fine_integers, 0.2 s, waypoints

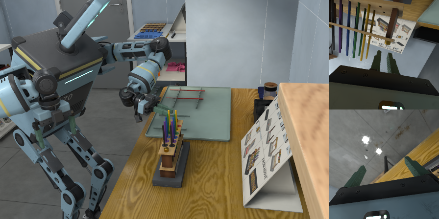R 379 -329 234, 1 0 -100, 25 97 0, 110. L 583 85 186, 99 3 -17, -3 100 -2, 18. Base. Camera 1217 -954 804, -48 76 -45, 86 51 -5
37898,-32942,23400,3986,31110,47,11000,58324,8532,18550,-485,17391,42,1756,0,0,0

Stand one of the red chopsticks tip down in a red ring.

37885,-32936,23304,3987,31129,30,11000,58315,13896,17623,-909,18975,56,1756,3,-2,0
